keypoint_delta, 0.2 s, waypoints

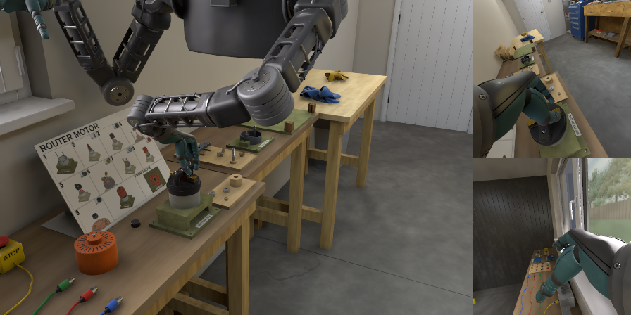R -489 123 1023, 22 62 -75, -74 -39 -54, 96, tips 15 -12 123, 21 106 124, 4 106 125, -13 107 122. L -130 531 1141, 24 96 -13, -46 -1 -89, 11, tips 15 -28 124, 15 -66 125, 6 -44 74, -10 -40 66. Base. Camera 1548, 0 40 92, 100 1 0

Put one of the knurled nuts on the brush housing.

Rt500500500 L500500500498501497502501505t500500500i500500500m500500500r500500500 B498500500
